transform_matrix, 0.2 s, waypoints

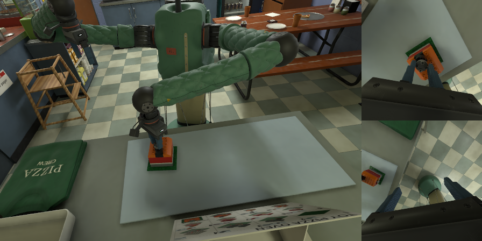R 576 -323 385, 0 0 -100, -52 -85 0, 110. L 817 41 148, 0 0 -100, -56 -83 0, 31. Base. Camera 1290 278 715, -72 -20 -66, -20 98 -8
right matrix: 0.852 -0.523 0.002 0.576 -0.523 -0.852 0.003 -0.323 0.000 -0.004 -1.000 0.385; gripper: 0.110
left matrix: 0.828 -0.561 -0.001 0.817 -0.561 -0.828 0.004 0.041 -0.003 -0.002 -1.000 0.148; gripper: 0.031
base: 0.000 0.000 0.000

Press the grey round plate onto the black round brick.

right matrix: 0.852 -0.523 0.002 0.576 -0.523 -0.852 0.003 -0.324 0.000 -0.003 -1.000 0.385
left matrix: 0.828 -0.561 -0.001 0.817 -0.561 -0.828 0.004 0.041 -0.003 -0.003 -1.000 0.147; gripper: 0.021
